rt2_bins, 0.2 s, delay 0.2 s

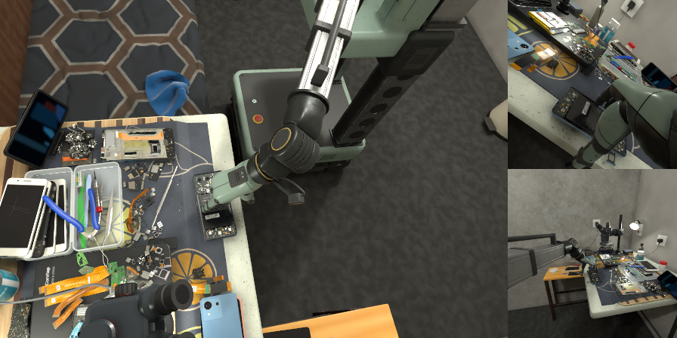R 454 595 15, 0 0 -100, 100 7 0, 64, tips 16 -6 125, 15 101 125, 6 44 74, -10 40 65. Camera 540 828 725, -20 -40 -90, -97 17 14

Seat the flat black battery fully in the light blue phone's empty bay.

0 125 127 125 128 128 128 69 128 128 128 128 128 128 128 128 128 128 128 128
